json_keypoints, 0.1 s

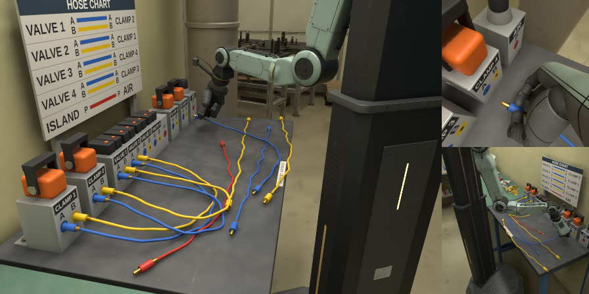R 526 277 48, -20 51 -84, 84 -35 -42, 0, tips 20 46 127, 25 72 130, 8 54 76, -14 52 68. Base. Camera -693 541 462, 89 -25 -39, -27 -96 0
{"arm": {"points": [550.7, 215.9, 148.2, 517.8, 280.5, 52.1, 534.6, 273.5, 43.7], "thumb": [20.3, 46.3, 127.0], "index": [24.8, 72.2, 130.0], "middle": [7.8, 53.5, 76.3], "ring": [-13.6, 51.5, 67.7]}, "base": [0.0, 0.0, 0.000]}

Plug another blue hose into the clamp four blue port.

{"arm": {"points": [558.1, 224.4, 149.4, 522.8, 283.5, 50.6, 539.3, 276.1, 42.2], "thumb": [25.1, 66.1, 115.2], "index": [28.4, 51.4, 117.4], "middle": [7.8, 53.0, 77.0], "ring": [-13.6, 50.8, 68.0]}}
